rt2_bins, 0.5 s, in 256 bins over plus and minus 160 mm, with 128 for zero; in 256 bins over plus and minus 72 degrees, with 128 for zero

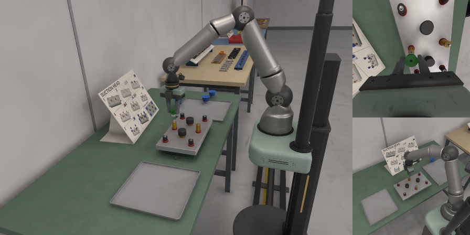R 511 117 161, 0 0 -100, -99 12 0, 34. Base. Camera 60 1218 700, 33 -84 -44, -94 -35 -5

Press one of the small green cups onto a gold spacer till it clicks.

0 128 128 111 128 128 128 199 128 128 128
